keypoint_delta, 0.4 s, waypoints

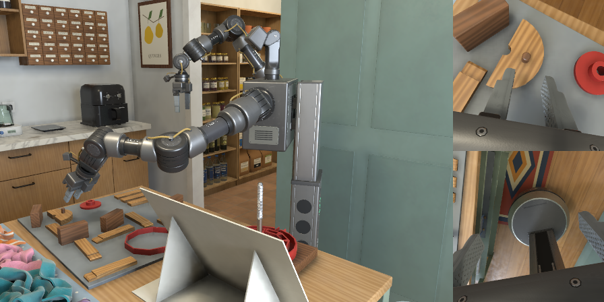R -203 209 1784, 0 100 0, 28 0 96, 110. L -549 466 1305, -54 78 30, 50 2 87, 32. Base. Camera 563, 0 22 97, 100 0 0

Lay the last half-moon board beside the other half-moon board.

R500500502500500500500500500 L483503516482489498490491494 B500500500
